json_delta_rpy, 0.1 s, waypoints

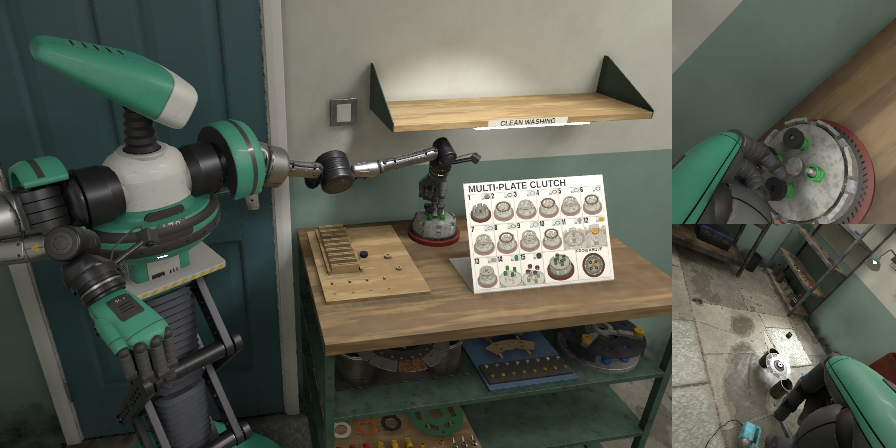R 485 -202 278, 13 2 -99, 97 21 13, 5, tips 15 32 125, 16 61 126, 7 43 74, -10 40 66, -21 39 59. L 167 840 115, 16 -12 -98, 80 -57 20, 29, tips 14 -18 124, 16 -80 126, 7 -44 74, -10 -40 66, -22 -39 60. Base. Camera 1076 -389 801, -67 59 -44, 66 75 0

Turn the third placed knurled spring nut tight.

{"right": {"position": {"x": -0.2, "y": -0.4, "z": 0.0}, "rotation": {"roll": 0.2, "pitch": 0.0, "yaw": 0.6}, "grip": 0.06, "thumb": {"thumb_x": -0.1, "thumb_y": 0.1, "thumb_z": 0.0}, "index": {"index_x": 0.6, "index_y": 0.2, "index_z": 0.1}, "middle": {"middle_x": 0.0, "middle_y": 0.0, "middle_z": 0.1}, "ring": {"ring_x": 0.0, "ring_y": 0.0, "ring_z": -0.2}, "little": {"little_x": 0.2, "little_y": 0.0, "little_z": 0.0}}, "left": {"position": {"x": 11.0, "y": -1.8, "z": 3.6}, "rotation": {"roll": 0.1, "pitch": -0.2, "yaw": -0.1}, "grip": 0.26, "thumb": {"thumb_x": 0.1, "thumb_y": -0.1, "thumb_z": 0.0}, "index": {"index_x": 0.0, "index_y": 8.0, "index_z": 0.0}, "middle": {"middle_x": 0.0, "middle_y": 0.1, "middle_z": -0.5}, "ring": {"ring_x": -0.1, "ring_y": -0.3, "ring_z": -0.5}, "little": {"little_x": 0.4, "little_y": -0.9, "little_z": -0.6}}, "base": {"forward": -0.1, "left": -0.2, "turn_left": 0.0}}
